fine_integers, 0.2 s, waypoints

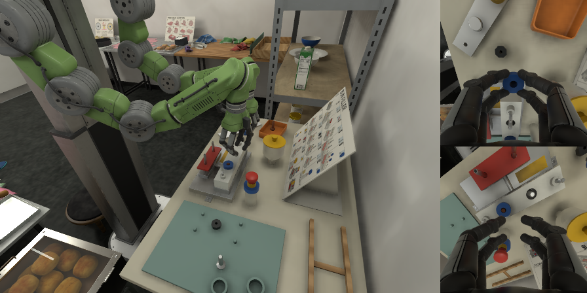R 507 29 165, 0 0 -100, 46 89 0, 25, tips 18 -20 147, 18 20 147, -18 20 146, -18 -20 146. L 484 236 105, 1 0 -100, 100 1 1, 12, tips 19 14 145, 18 -14 145, -18 -14 145, -18 13 146. Camera 682 -530 633, -31 72 -62, 93 35 -5
50658,2884,16477,7372,30531,75,2460,1833,-2038,14682,1842,2022,14683,-1842,1982,14622,-1842,-2020,14625,48377,23608,10513,22071,22191,139,1205,1876,1367,14531,1842,-1439,14528,-1842,-1357,14524,-1842,1312,14552

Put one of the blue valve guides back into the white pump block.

51960,-2690,17010,6720,30752,-28,2508,1832,-2008,14601,1842,2061,14704,-1842,1989,14617,-1842,-2030,14621,45623,19878,13455,22142,22232,-36,0,1835,589,14170,1842,-81,13955,-1842,-92,14005,-1842,-151,13947
